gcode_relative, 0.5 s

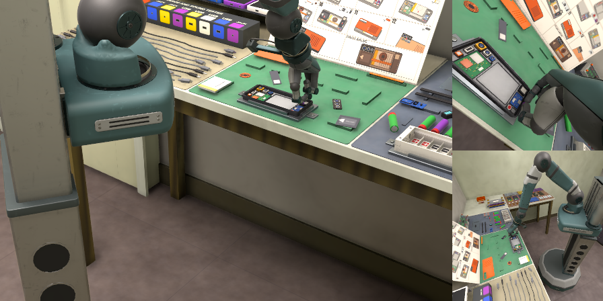R 506 186 29, -5 -20 -98, 81 56 -16, 0, tips 17 36 106, 19 53 108, 6 44 65. Base. Camera -100 -1131 767, 26 82 -51, 95 -30 0

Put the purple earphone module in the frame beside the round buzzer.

G91 G1 X-11.5 Y-4.6 Z-7.7 A-0.1 B0.7 C0.0 S0.0
